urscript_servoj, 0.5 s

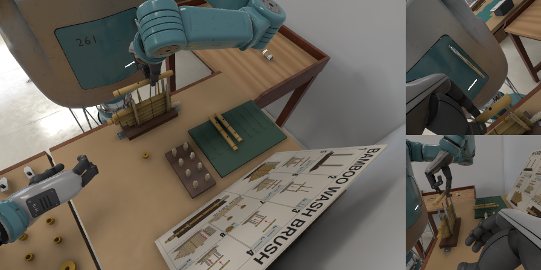R joints 97 59 -109 93 151 -71 -40, 375 -204 133, -71 27 -65, 35 94 0, 28, tips 15 26 124, 24 68 126, 6 68 125. L joints 85 16 -74 113 119 -101 -77, 278 44 175, 0 1 -100, 100 2 0, 2, tips 15 -35 124, 16 -58 126, 7 -45 63. Torso joints 264. Base. Camera 678 -138 586, -39 39 -84, 60 79 9
servoj([1.6964, 1.0251, -1.8979, 1.6292, 2.6309, -1.2407, -0.7016]) # right
rq_move(182) # right
set_thumb([0.015, 0.026, 0.124]) # right
set_index([0.024, 0.068, 0.126]) # right
set_middle([0.006, 0.068, 0.125]) # right
servoj([1.4828, 0.2865, -1.2835, 1.9669, 2.0798, -1.7619, -1.3357]) # left
rq_move(250) # left
set_thumb([0.015, -0.035, 0.124]) # left
set_index([0.016, -0.058, 0.126]) # left
set_middle([0.007, -0.045, 0.063]) # left
set_torso([0.264])
set_base([0.000, 0.000, 0.0000])

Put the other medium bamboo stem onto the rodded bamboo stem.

servoj([1.6968, 1.0251, -1.8979, 1.6297, 2.6308, -1.2397, -0.7007]) # right
set_index([0.024, 0.068, 0.125]) # right
servoj([1.4637, 0.2688, -1.2895, 1.9564, 2.0779, -1.7503, -1.3364]) # left
rq_move(255) # left
set_thumb([0.017, -0.050, 0.119]) # left
set_index([0.019, -0.043, 0.120]) # left
set_base([0.000, 0.000, 0.0001])
